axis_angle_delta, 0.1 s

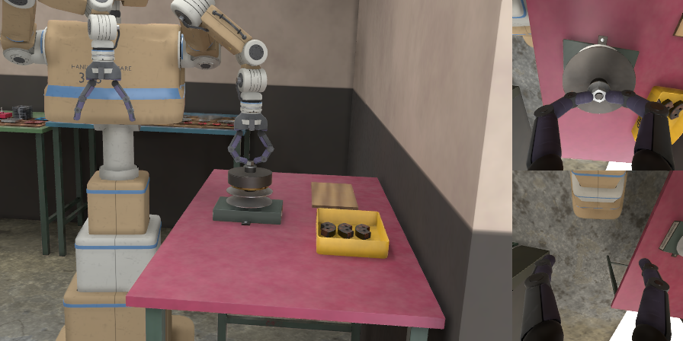R 284 7 280, 0 0 -100, 0 100 0, 126, tips 0 -74 146, 0 74 147. L 305 406 153, 0 0 -100, -1 100 0, 16, tips 0 19 129, 0 -14 131. Base. Camera 1871 270 513, -97 10 -23, 9 100 3

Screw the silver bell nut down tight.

right position: 0.0 0.0 0.0; rotation: -0.67 0.74 0.09 0.1
left position: 0.0 0.1 0.0; rotation: -0.01 0.00 -1.00 11.7; gripper: 0.0; thumb: 0.0 -1.1 -0.6; index: 0.0 1.6 -1.1
base: 0.0 0.0 0.0
